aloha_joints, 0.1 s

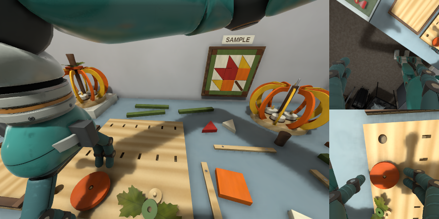R joints 89 26 -83 106 79 -81 128, 341 35 29, 0 0 -100, 87 -50 0, 74, tips 0 -46 146, 12 45 147, -12 45 147. L joints 107 110 -71 124 -61 101 -49, 299 371 316, 0 0 -100, 0 -100 0, 126, tips 0 75 145, 12 -74 147, -12 -74 147. Torso joints 475. Base. Head -25 29. Camera 190 -39 235, 79 -37 -48, -43 -90 0
[1.869, 1.922, -1.232, 2.161, -1.064, 1.767, -0.855, 1.00, 0.000, 0.075, 0.145, 0.012, -0.074, 0.147, -0.012, -0.074, 0.147, 1.552, 0.461, -1.442, 1.846, 1.376, -1.420, 2.234, 0.58, 0.000, -0.046, 0.146, 0.012, 0.045, 0.147, -0.012, 0.045, 0.147, 0.475, 0.000, 0.000, 0.000, -0.441, 0.499]

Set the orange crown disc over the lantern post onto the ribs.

[1.867, 1.921, -1.234, 2.161, -1.066, 1.766, -0.856, 1.00, 0.000, 0.075, 0.145, 0.012, -0.074, 0.147, -0.012, -0.074, 0.147, 1.549, 0.457, -1.464, 1.838, 1.369, -1.397, 2.234, 0.54, 0.000, -0.045, 0.146, 0.012, 0.040, 0.147, -0.012, 0.040, 0.147, 0.476, 0.000, 0.000, 0.000, -0.441, 0.499]
